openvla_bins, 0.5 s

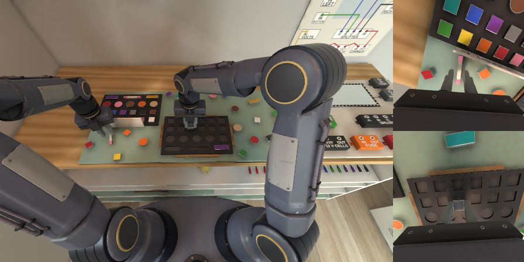R -23 -27 691, 0 56 83, 100 -2 1, 25. L -353 6 672, 0 55 83, 95 -25 16, 22. Base. Head -1 56. Camera 610, 0 -55 -83

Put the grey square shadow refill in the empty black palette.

130 128 129 128 128 128 44 130 128 128 128 128 128 51 128 128 128 128 128
